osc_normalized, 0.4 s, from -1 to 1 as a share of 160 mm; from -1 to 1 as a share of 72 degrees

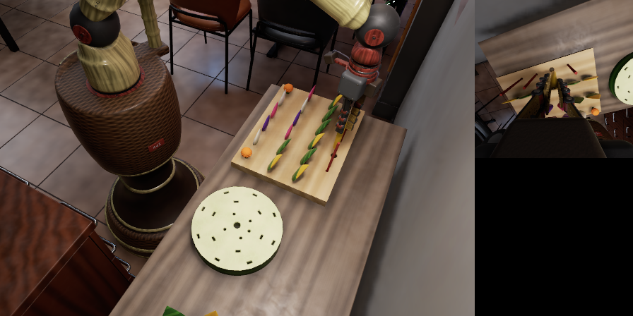R 663 333 988, 0 0 -100, 10 -99 0, 14. Base. Camera 935 -266 1640, -46 39 -80, 66 75 -1

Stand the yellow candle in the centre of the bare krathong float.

[-0.021, -0.507, 0.286, -0.001, -0.001, 0.046, 0.81, 0.000, 0.000, 0.000]
